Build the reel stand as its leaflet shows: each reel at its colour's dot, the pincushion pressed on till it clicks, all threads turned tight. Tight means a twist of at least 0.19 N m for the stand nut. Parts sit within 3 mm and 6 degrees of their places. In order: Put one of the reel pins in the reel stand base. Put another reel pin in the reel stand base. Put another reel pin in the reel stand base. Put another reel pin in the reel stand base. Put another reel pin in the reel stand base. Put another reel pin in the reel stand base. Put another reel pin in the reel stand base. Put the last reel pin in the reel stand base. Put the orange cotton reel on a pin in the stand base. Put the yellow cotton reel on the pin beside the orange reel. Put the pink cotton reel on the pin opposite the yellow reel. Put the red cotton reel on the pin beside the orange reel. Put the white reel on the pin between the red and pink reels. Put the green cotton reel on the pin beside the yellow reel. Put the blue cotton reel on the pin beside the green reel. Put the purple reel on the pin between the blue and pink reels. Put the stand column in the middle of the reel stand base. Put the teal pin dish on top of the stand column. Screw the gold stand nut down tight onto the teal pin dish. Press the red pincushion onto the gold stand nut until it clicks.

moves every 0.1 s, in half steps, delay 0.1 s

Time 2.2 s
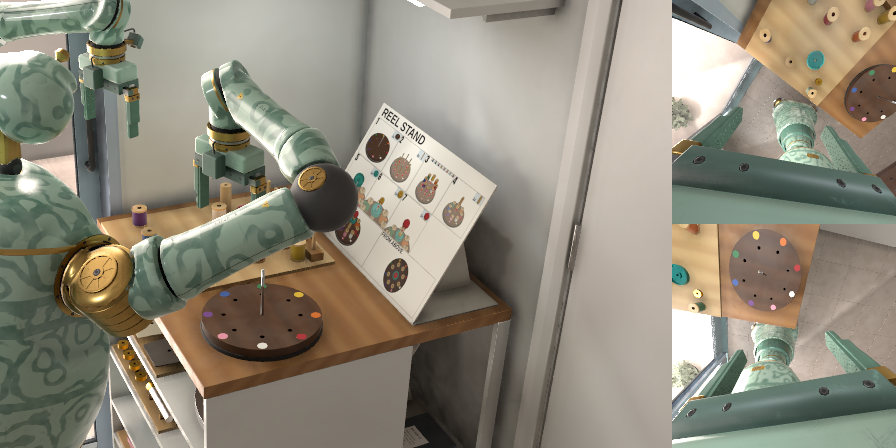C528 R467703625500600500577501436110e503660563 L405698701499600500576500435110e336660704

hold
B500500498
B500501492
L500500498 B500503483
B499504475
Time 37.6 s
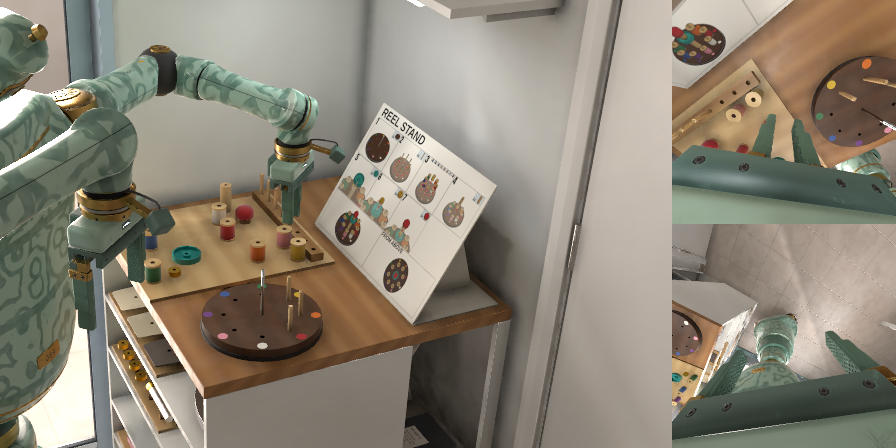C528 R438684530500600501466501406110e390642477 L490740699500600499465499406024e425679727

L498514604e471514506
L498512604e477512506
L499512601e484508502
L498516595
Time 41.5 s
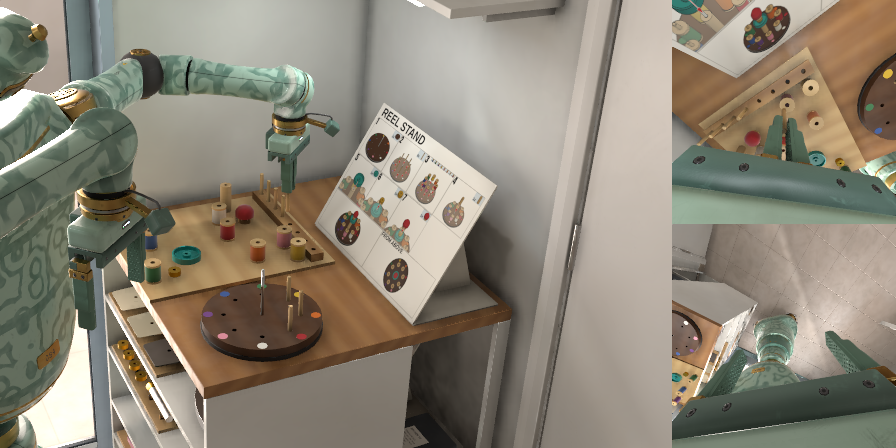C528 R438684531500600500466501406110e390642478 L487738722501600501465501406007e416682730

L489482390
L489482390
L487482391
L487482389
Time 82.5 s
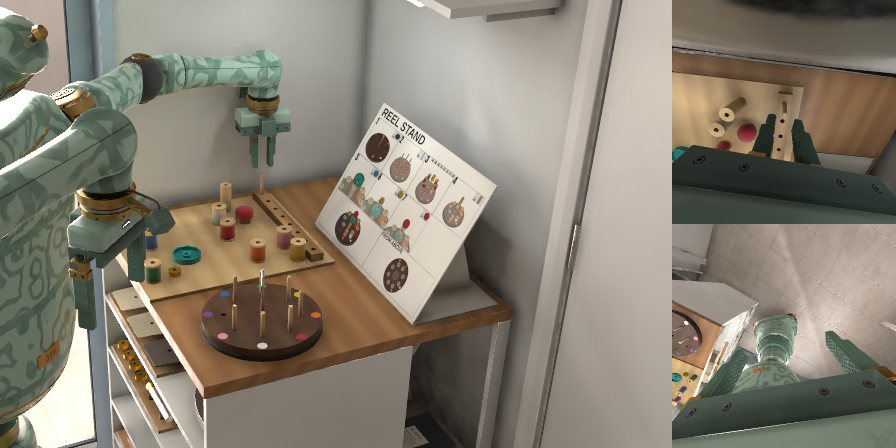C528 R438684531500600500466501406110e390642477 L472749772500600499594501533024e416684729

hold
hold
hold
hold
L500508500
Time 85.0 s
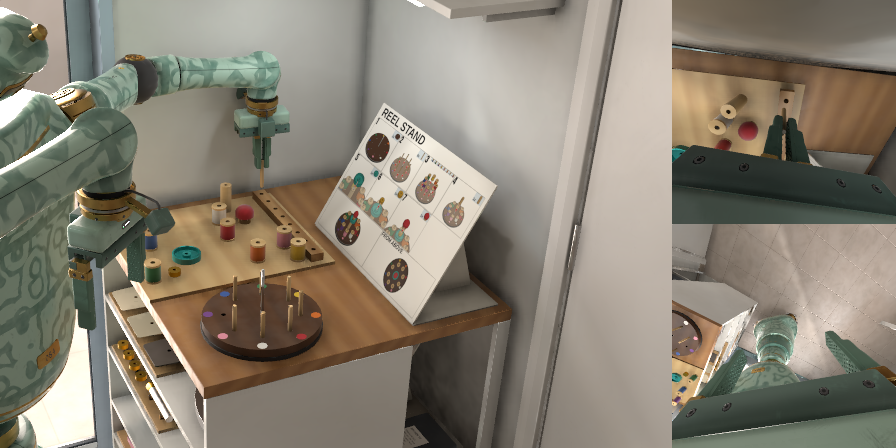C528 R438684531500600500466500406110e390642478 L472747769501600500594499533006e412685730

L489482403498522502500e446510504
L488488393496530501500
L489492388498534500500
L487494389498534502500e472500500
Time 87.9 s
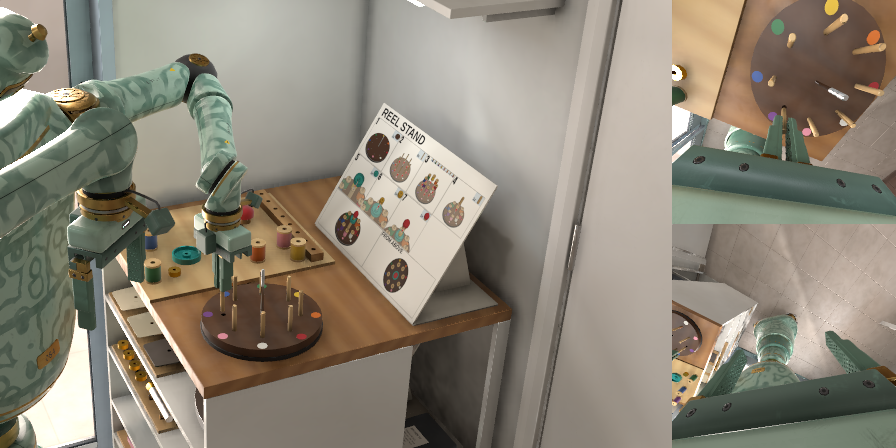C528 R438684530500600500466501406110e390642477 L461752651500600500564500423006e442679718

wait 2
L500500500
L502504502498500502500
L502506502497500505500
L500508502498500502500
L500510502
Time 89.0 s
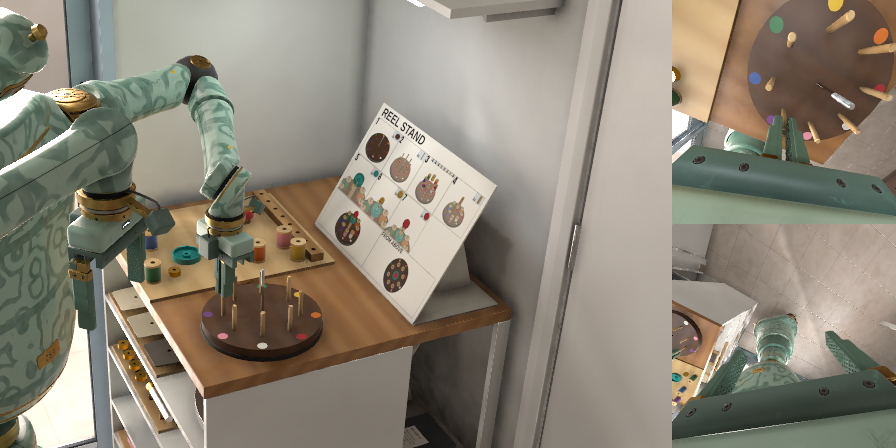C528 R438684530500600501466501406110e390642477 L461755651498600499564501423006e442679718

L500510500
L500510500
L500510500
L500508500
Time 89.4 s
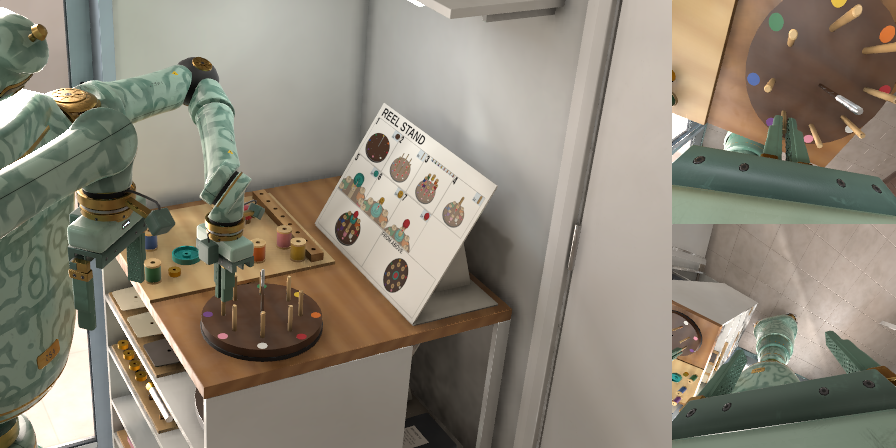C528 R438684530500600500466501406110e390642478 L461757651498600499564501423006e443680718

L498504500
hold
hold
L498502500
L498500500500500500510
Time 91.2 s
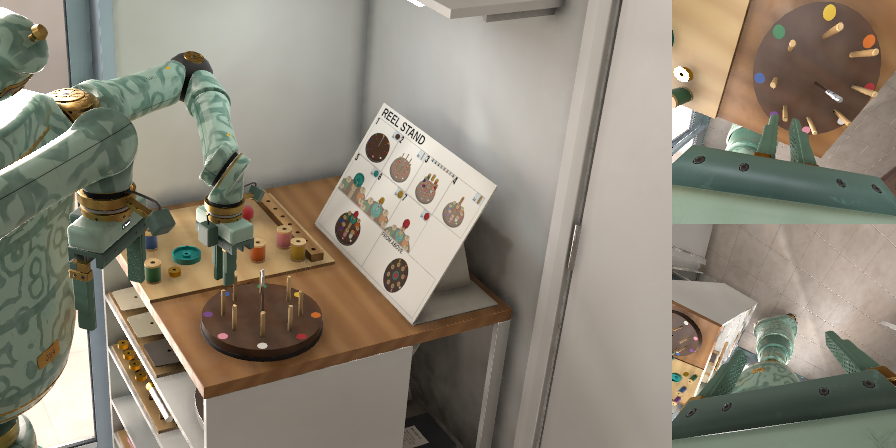C528 R438684530500600501466501406110e390642478 L461747653499600499564500423028e439678720

L518488580500512500500
L521510598502516498500
Re500500500 L522522606502518498500e421518526
L522526606502520500500e430522519
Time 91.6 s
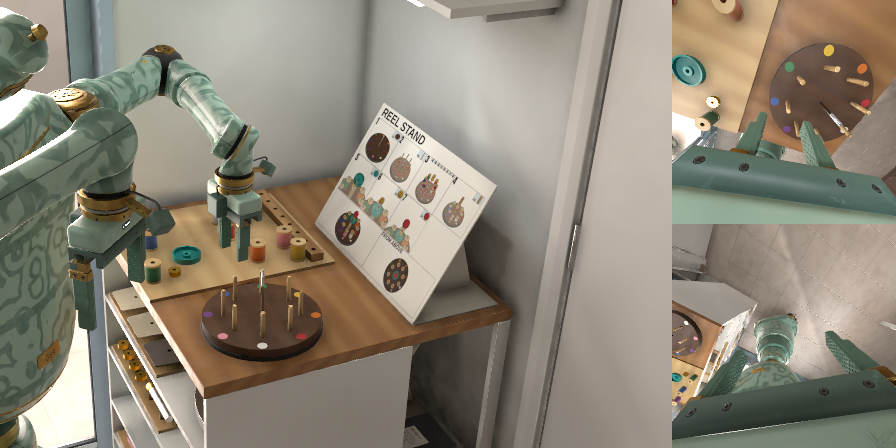C528 R438684530500600501466501406110e390642477 L465743669499600499558500418047e424678727

L522526606502520500500
L522526606504518497500
L522526602502518498500
L518526594502518500500e472512502
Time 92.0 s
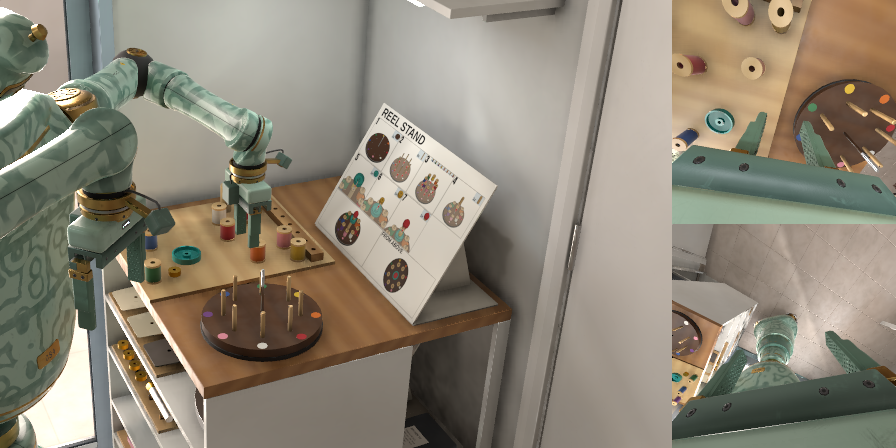C528 R438684531500600501466501406110e390642477 L470748691499600499545500411047e411682731

L516528577502516498500e482514501
L512530553504512497500e494512499
L506522527
L504510512502502500500
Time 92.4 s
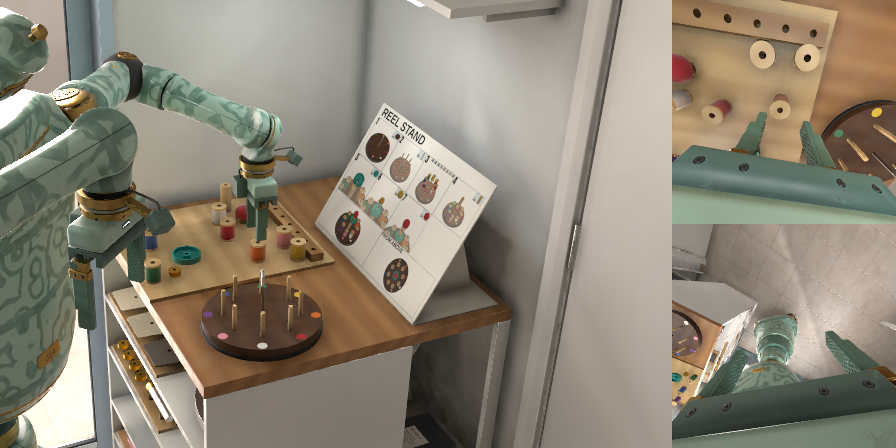C528 R438684531500600501466501406110e390642477 L473755707500600499535500406047e407684731

L500504502
hold
hold
hold
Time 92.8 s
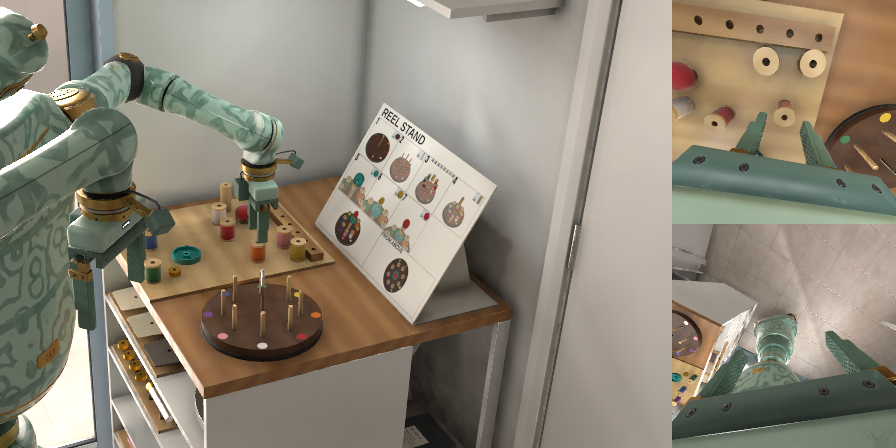C528 R438684531500600500466501406110e390642477 L473756708500600500534500406047e407684731

hold
L500510500
L500520500
L500530500
L500534500
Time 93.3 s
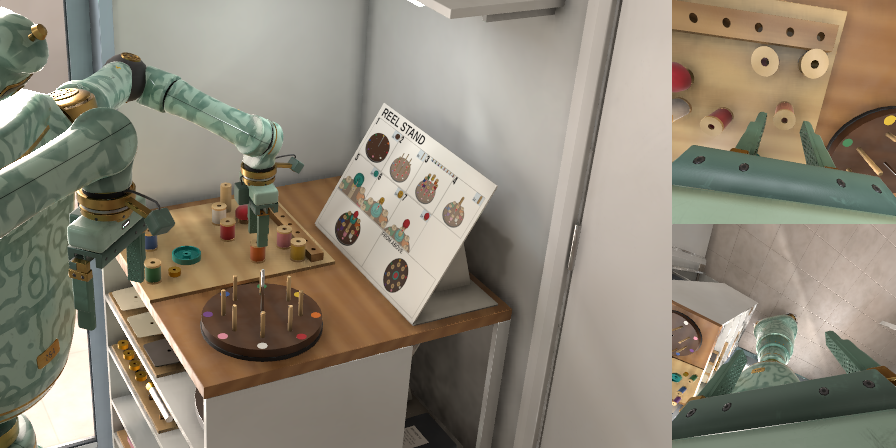C528 R438684531500600500466501406110e390642478 L473759708500600500534500406047e408684731

L500528500
L500520500
L500510500
hold
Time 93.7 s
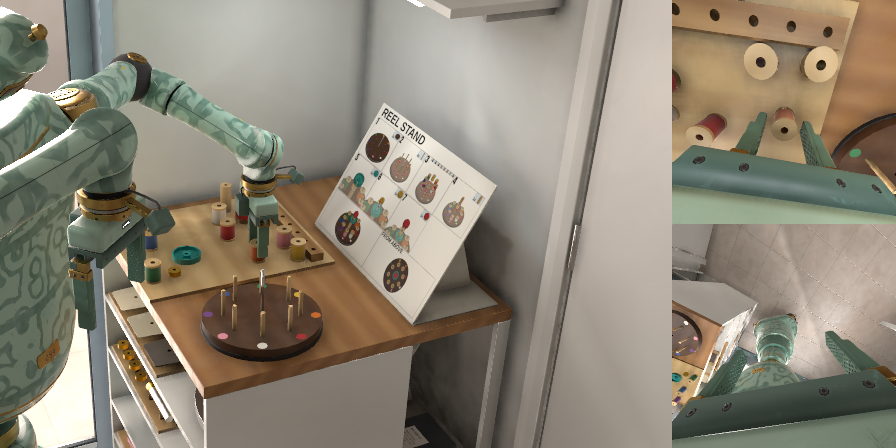C528 R438684531500600500466501406110e390642478 L473765708500600500534500406047e410684730

hold
L500498498500500498460
L500500498500500498460
L498500500500500500469
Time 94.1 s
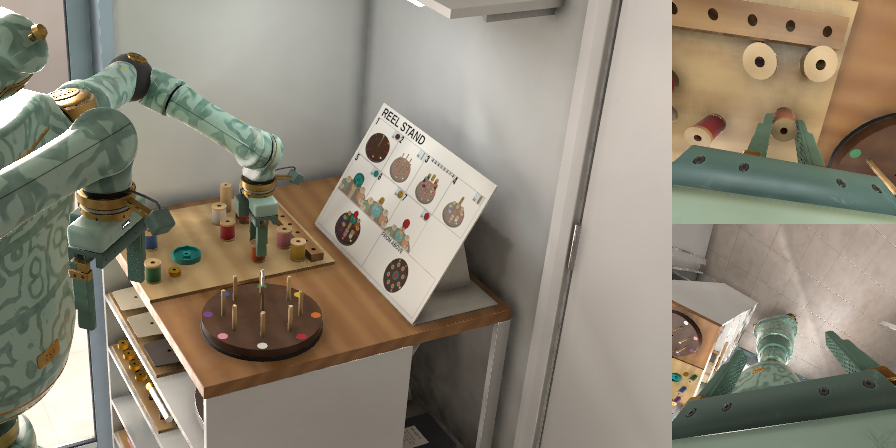C528 R438684530500600500466501406110e390642477 L474765708500600500534500406030e410684730

hold
hold
hold
L500484500
L501466496
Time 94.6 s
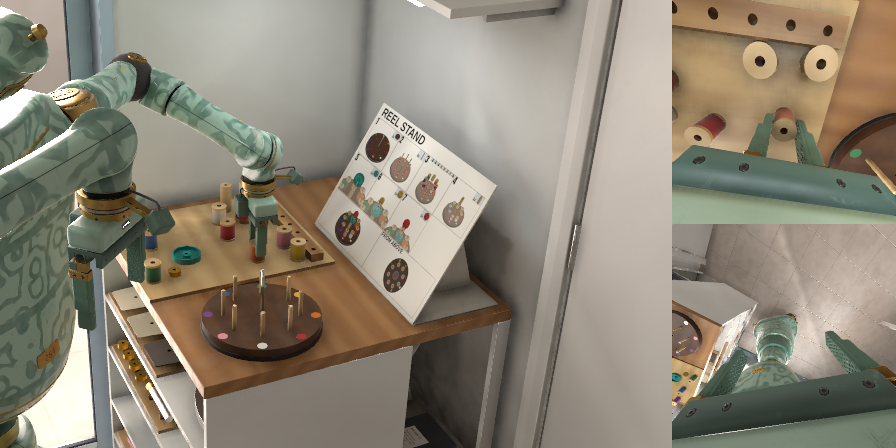C528 R438684530500600500466501406110e390642477 L473765708500600500534500406030e410684730

L507450481e498502500
L514444461
L525452438
L532464418
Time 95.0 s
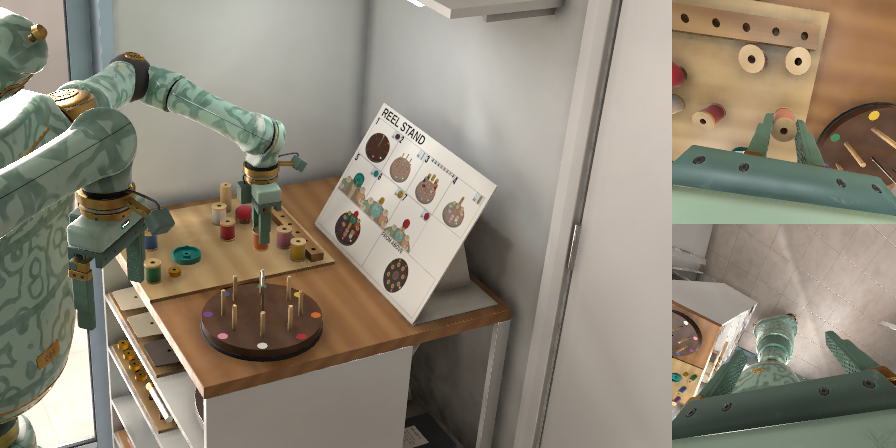C528 R438684531500600500466501406110e390642478 L476754702501600500534500406030e410684730

L536470407
L536472403
L536472405
L536472403
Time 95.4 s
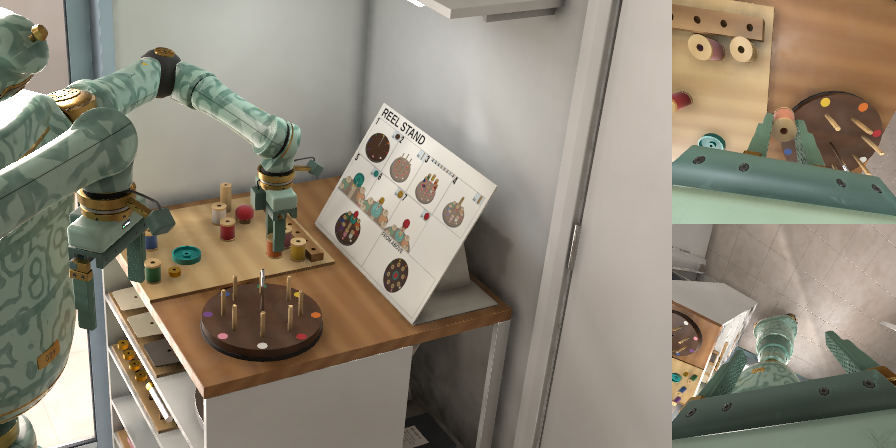C528 R438684531500600500466500406110e390642478 L484748683500600501534501406030e426679727

L538470403
L536474407e580470451
L533480414e567472451
L529490425e558480453
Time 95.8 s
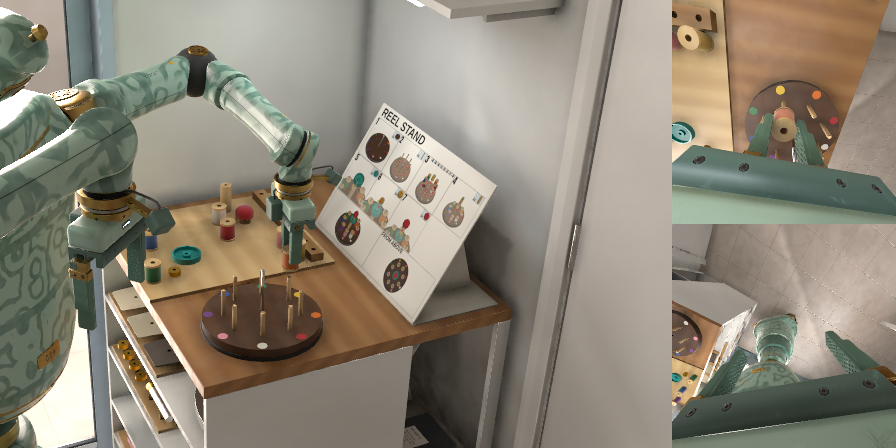C528 R438684530500600500466500406110e390642478 L492743663500600501534501406030e444674717

L518508445
L511520468
L506520487
L502510498
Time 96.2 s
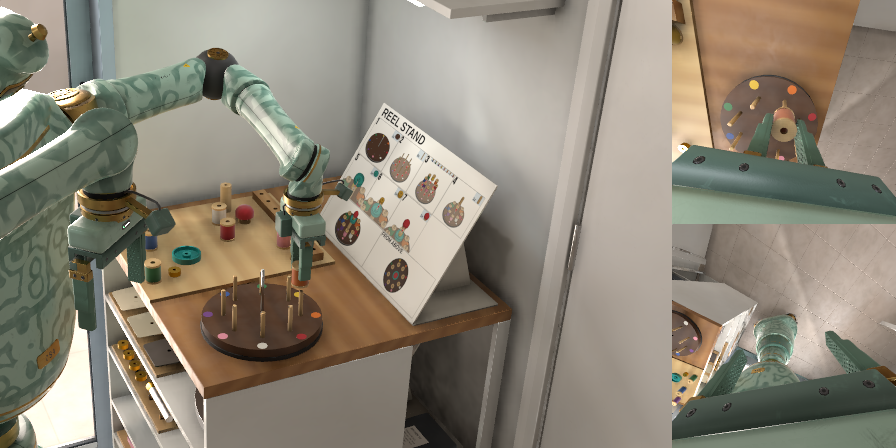C528 R438684530500600500466500406110e390642478 L496745653500600501534501406030e453672709

hold
L498500500
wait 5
L500502502
L503504504
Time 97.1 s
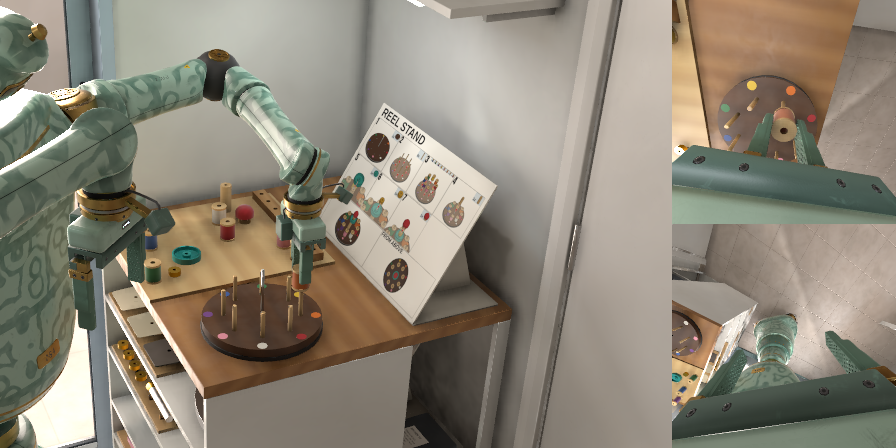C528 R438684530500600500466501406110e390642477 L496746653500600501534500406030e454673708

L502508502
L500510500
L498512500
L500512500
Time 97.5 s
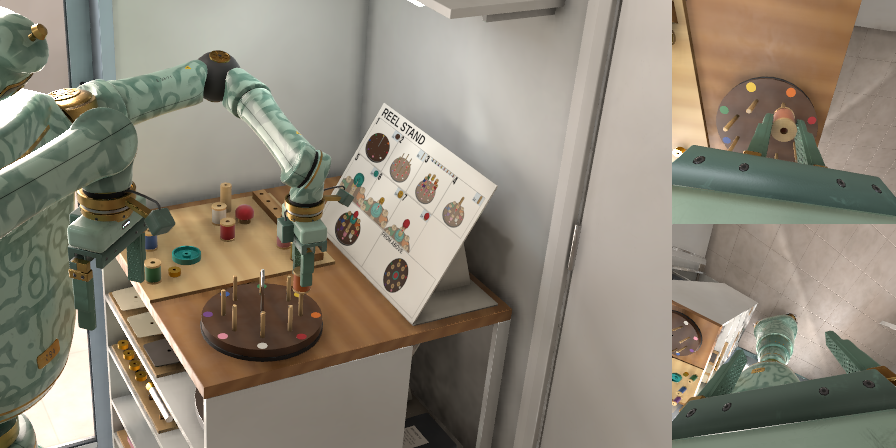C528 R438684530500600500466501406110e390642477 L496748653500600500534500406030e454673708

L500506500
hold
hold
L498514500
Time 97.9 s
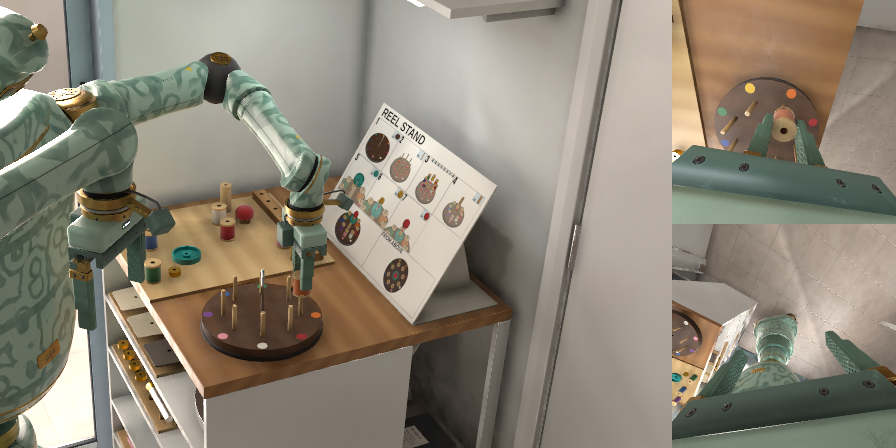C528 R438684530500600500466501406110e390642477 L496749653500600501534500406030e454674708

L500532500
L500546500
L500550500
L498538500
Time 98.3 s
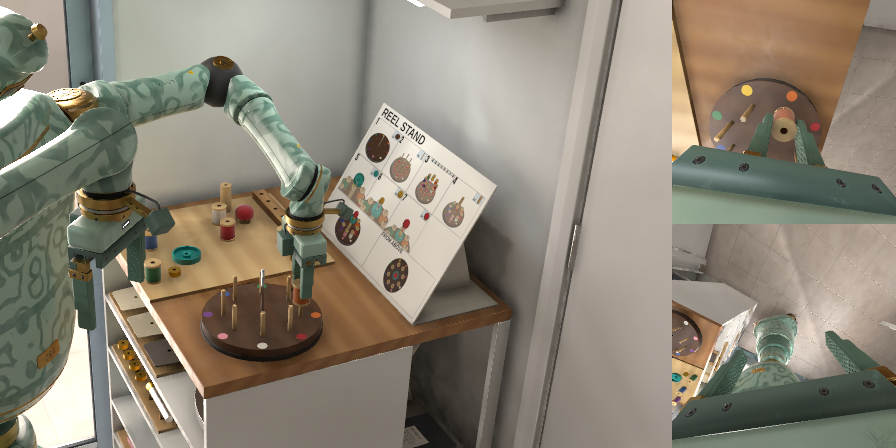C528 R438684530500600500466501406110e390642477 L496755653500600501534501406030e455676707

L498522502
L500510500
L500504500500500500510
hold
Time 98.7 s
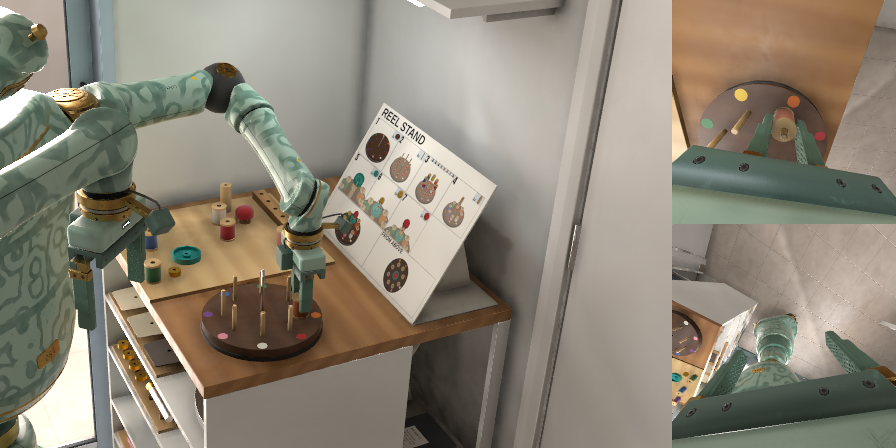C528 R438684531500600500466501406110e390642477 L496761653500600500534500406030e456678706

hold
hold
hold
hold
L500484500
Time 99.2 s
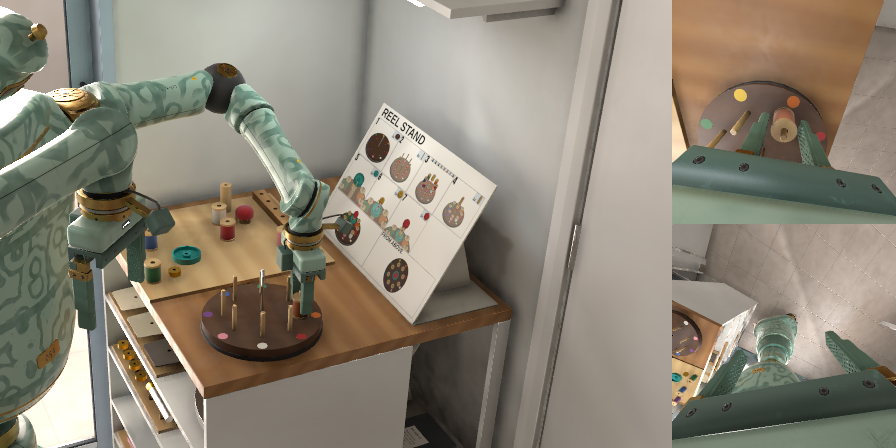C528 R438684530500600500466501406110e390642477 L496761653500600500534501406040e456678706

L498464500
L498440502
L499426506
L497430519
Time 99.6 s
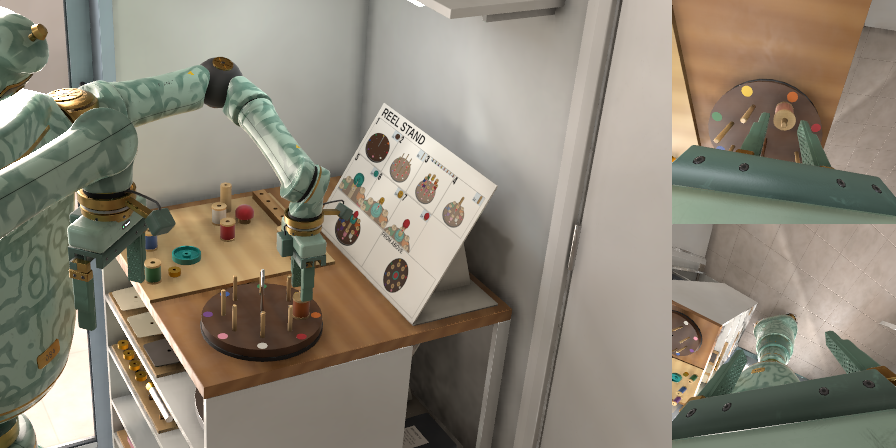C528 R438684530500600501466501406110e390642477 L496752654500600500534500406040e455676707

L498444537500500500508
L497470561
L496492581
L496508594
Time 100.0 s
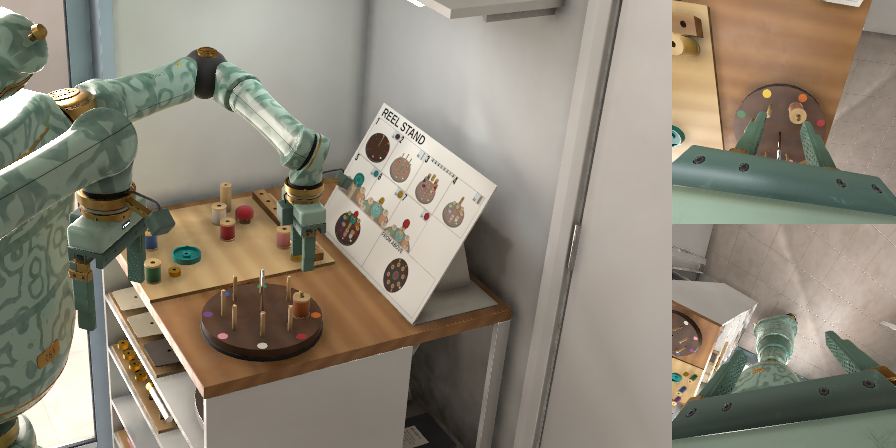C528 R438684530500600501466501406110e390642477 L496743663501600500534500406048e448674714

L495518598
L495522600
L495520600
L495520598
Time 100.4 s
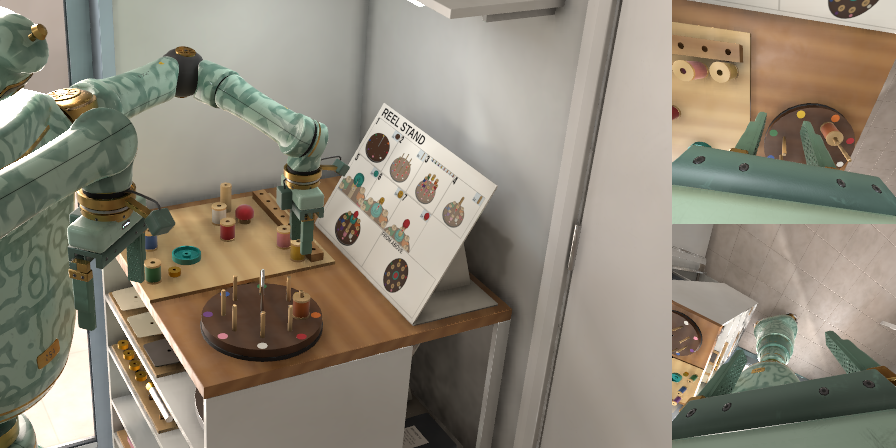C528 R438684530500600501466501406110e390642477 L495747684500600500534500406048e437677722

L495522598
L495522590
L496522581
L497524561
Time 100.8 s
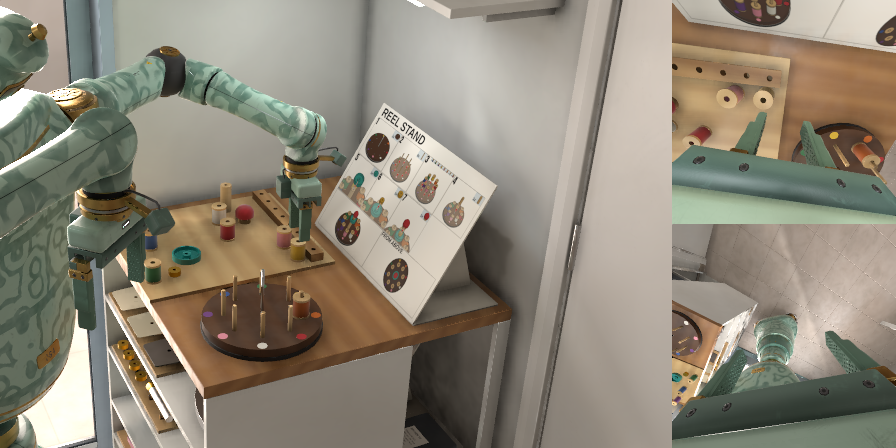C528 R438684531500600501466501406110e390642477 L494751704500600500534500406048e428678726

L498524539
L499518518
L499510506
hold
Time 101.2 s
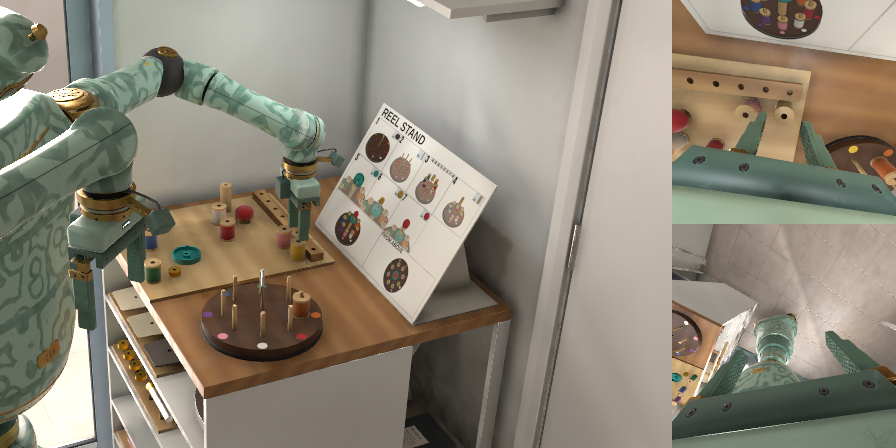C528 R438684531500600501466501406110e390642477 L493756711500600500534500406048e426679726

hold
hold
hold
L500500500
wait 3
L500508500
L500520500
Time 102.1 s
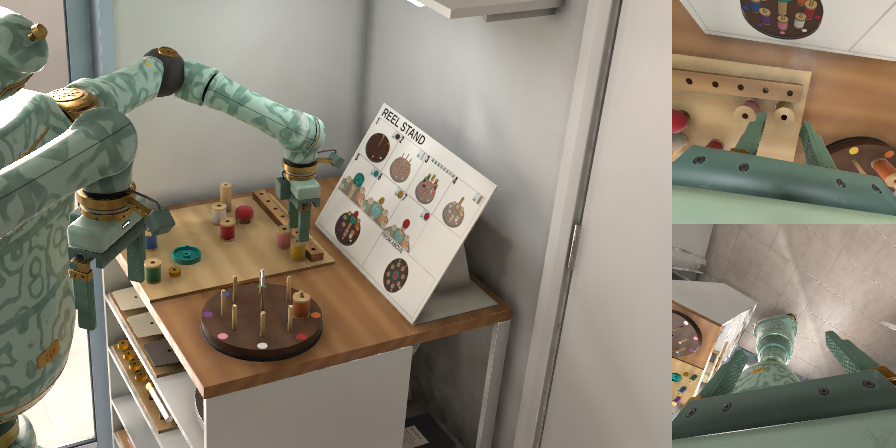C528 R438684531500600500466501406110e390642478 L493756711500600500534500406048e427679726

L500530500
L500534502
L500530502
L500522500
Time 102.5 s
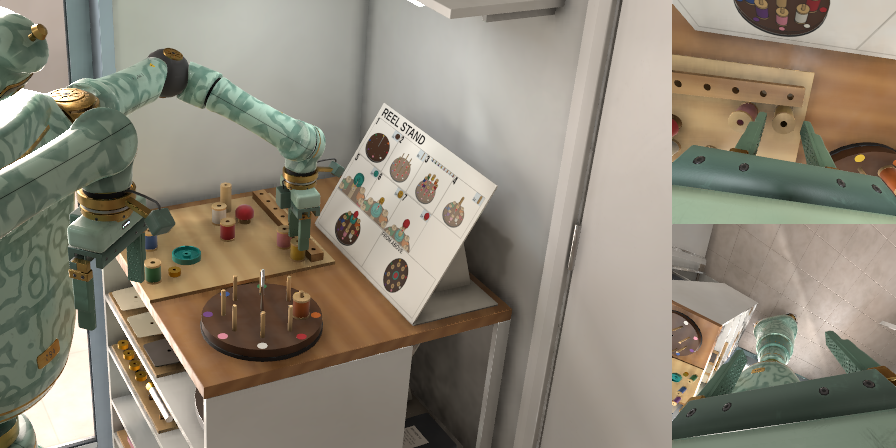C528 R438684531500600500466501406110e390642477 L494762711500600500534500406048e429679725

hold
hold
L498500500
L498500500500500500460
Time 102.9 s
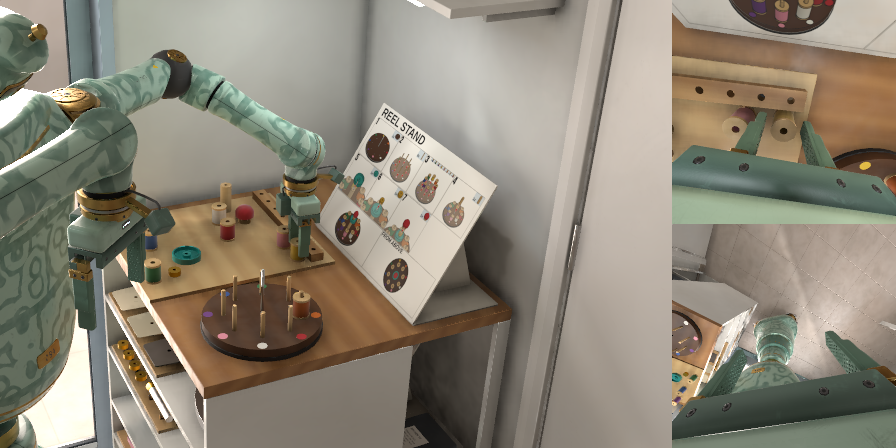C528 R438684530500600500466501406110e390642477 L494765711500600500534500406048e430679725

L498500500500500500460
L500498500500500500463
hold
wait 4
L500484500
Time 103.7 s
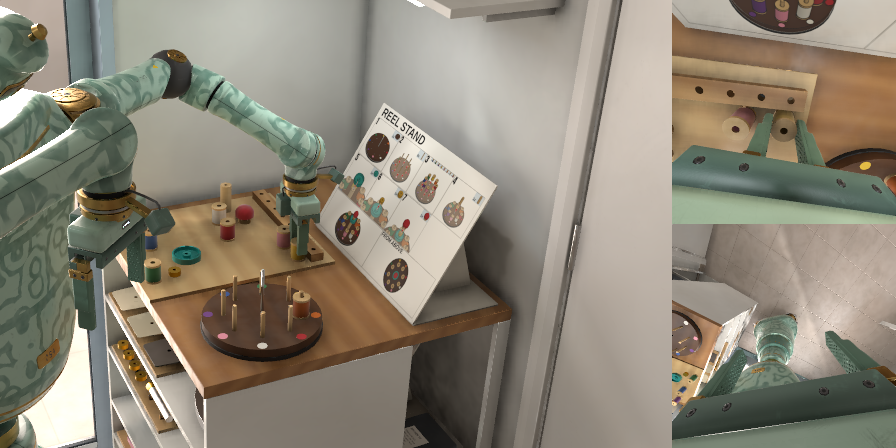C528 R438684531500600500466501406110e390642477 L494765711500600500534500406031e430679725

L499468496
L497452480
L494444460
L493452438
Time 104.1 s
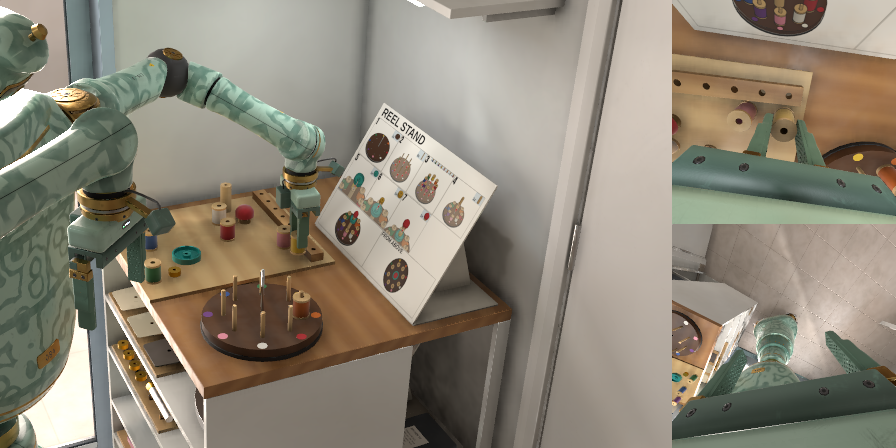C528 R438684531500600500466500406110e390642478 L494757708501600500534500406031e427679726

L494462418
L493466404
L491466404
L491466402
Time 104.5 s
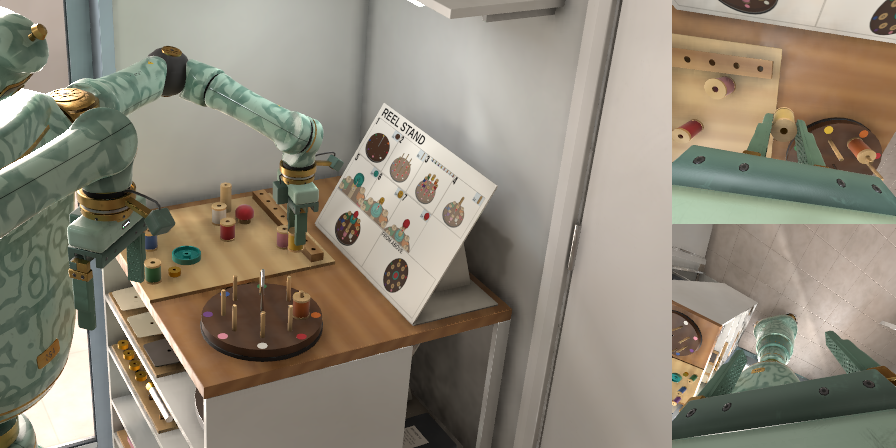C528 R438684531500600500466500406110e390642478 L492750694501600501534500406031e430678725

L491468404
L493476412
L492486424
L494500444
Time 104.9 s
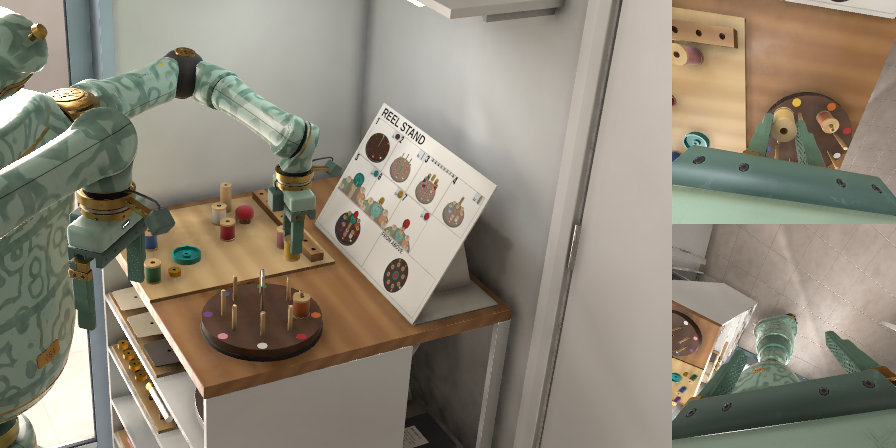C528 R438684530500600500466500406110e390642478 L491744674500600501534501406031e438677721

L497512466e522494486
L498514484
L499508496
L498504500
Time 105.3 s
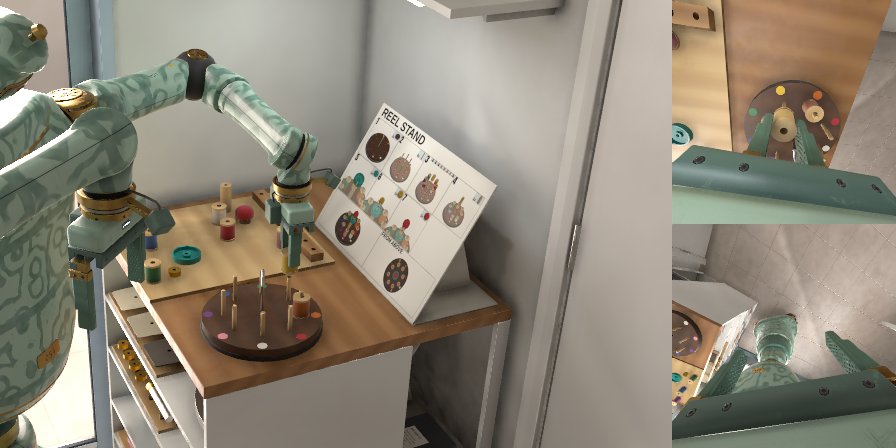C528 R438684530500600500466501406110e390642478 L490745665500600500534500406031e443676718

hold
L500500500
hold
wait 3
L498506500
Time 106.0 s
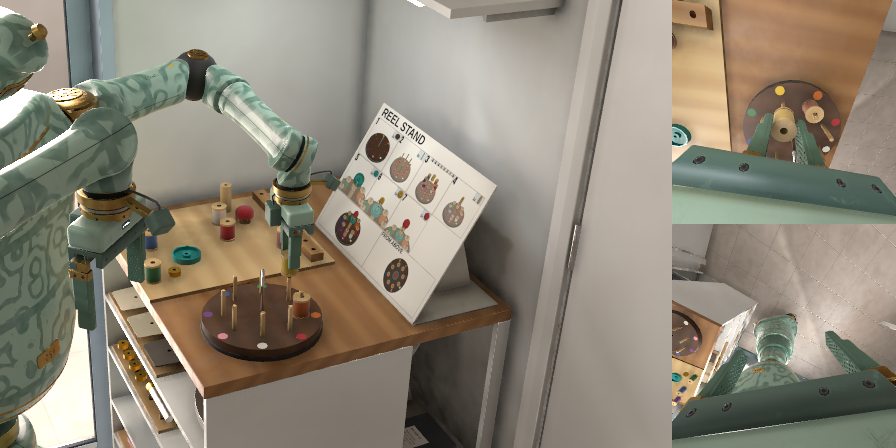C528 R438684530500600500466501406110e390642477 L490746665500600500534500406031e443676718

L500512500
L500516500
L500514500
L498508500
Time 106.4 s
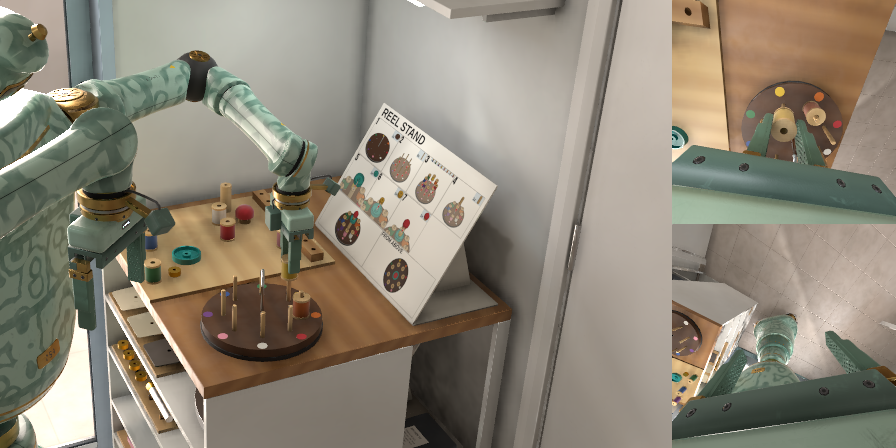C528 R438684530500600500466501406110e390642477 L490749665500600500534500406031e444677717

hold
hold
hold
L500514500
L500532500
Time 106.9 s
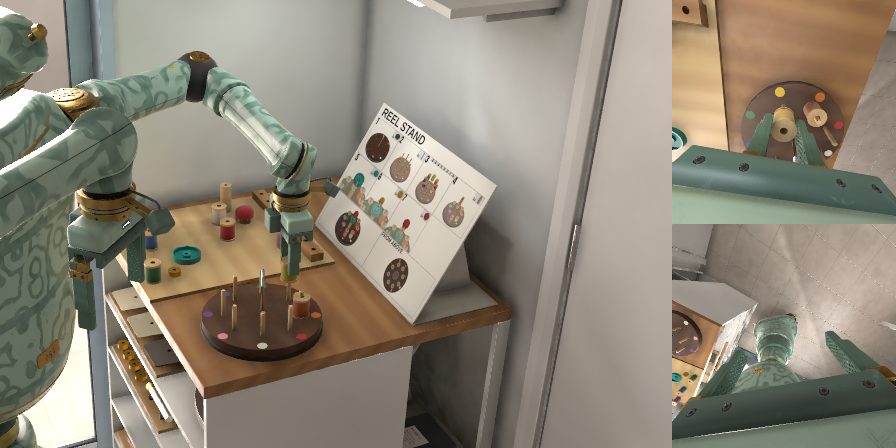C528 R438684530500600500466501406110e390642477 L490749665500600500534500406031e444677717

L500546500
L500550500
L500538500
L500524502
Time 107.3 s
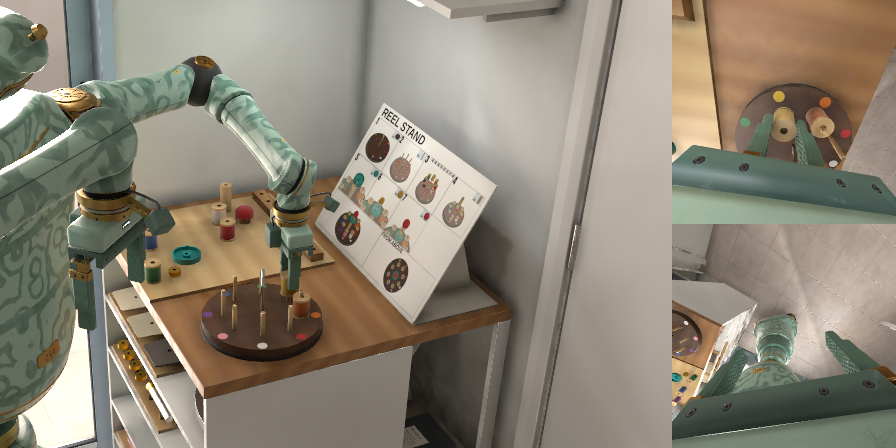C528 R438684530500600500466501406110e390642477 L490758665500600500534500406031e445679716

hold
L498502500500500498510
L498500500500500500509
hold
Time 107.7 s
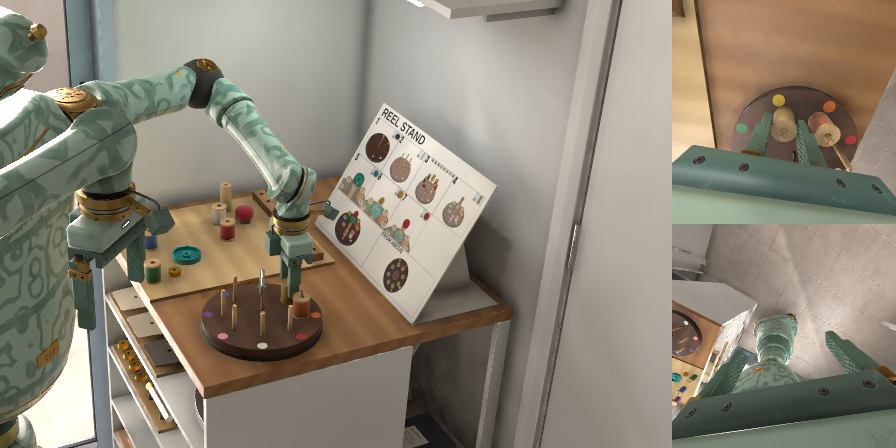C528 R438684530500600500466501406110e390642477 L490761666501600500534500406041e446680716

L500498498
hold
hold
hold
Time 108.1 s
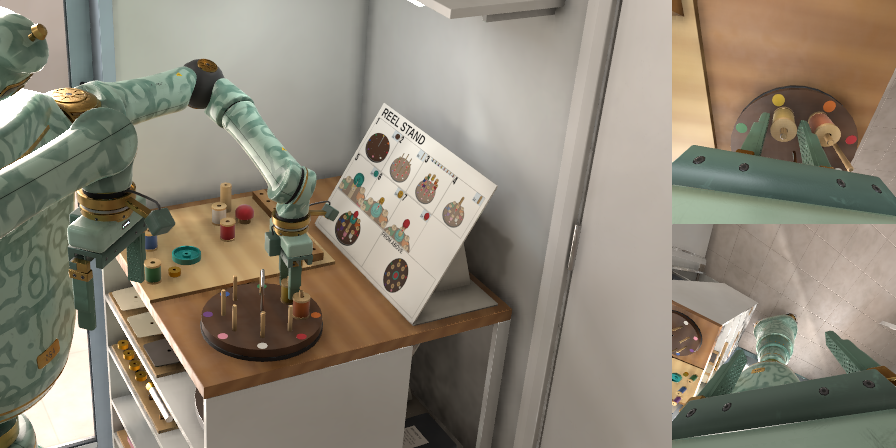C528 R438684530500600501466501406110e390642477 L490761665500600500534500406040e446680715

L500484500
L500466500
L498444502
L497430507
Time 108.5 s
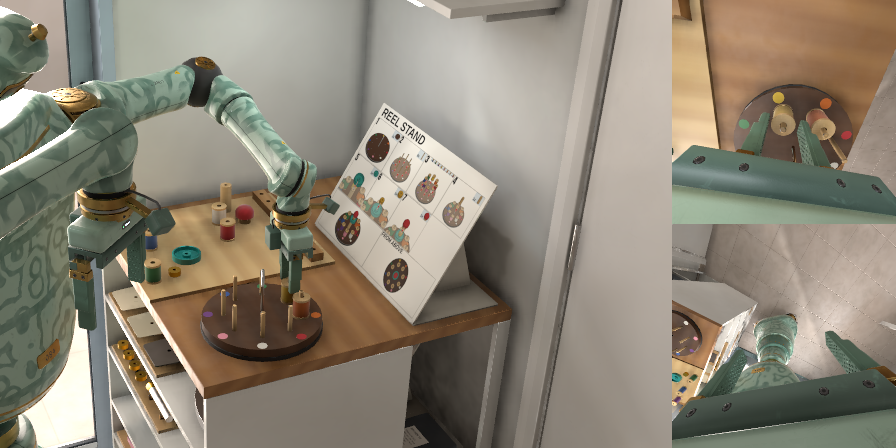C528 R438684530500600500466501406110e390642477 L490757665500600500534500406040e445679716

L497432521
L496448539500502500508
L495474561500504500500
L494496582
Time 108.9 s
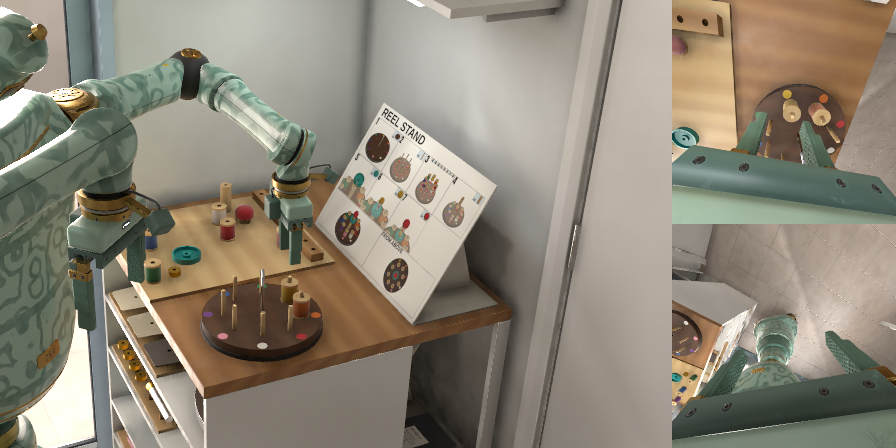C528 R438684530500600501466501406110e390642477 L490744671501600500533500406048e440677720

L494510594500504502500
L493516600
L493518600502504500500
L493518598502504500500
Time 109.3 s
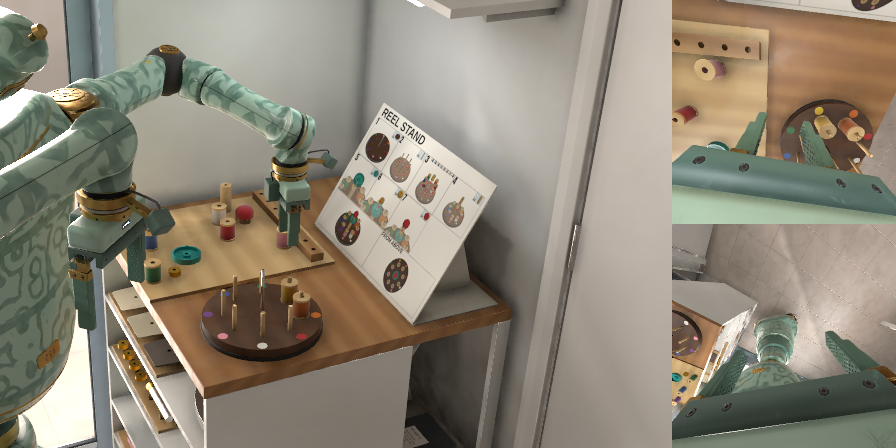C528 R438684531500600501466501406110e390642477 L489746691500600500531500405048e429678726

Re500500500 L491518600502504500500e458510515
L493518598500504500500e463510512
L495520590500504500500e473506506
L494522582502504500500e482506503
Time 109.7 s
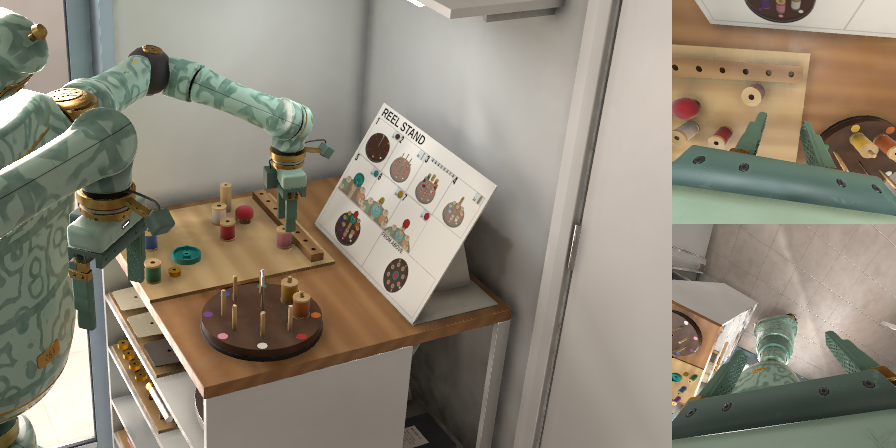C528 R438684531500600501466501406110e390642477 L487750712500600499527499404048e420679729

L495522559
L496522541502502500500
L499516520
L501508504
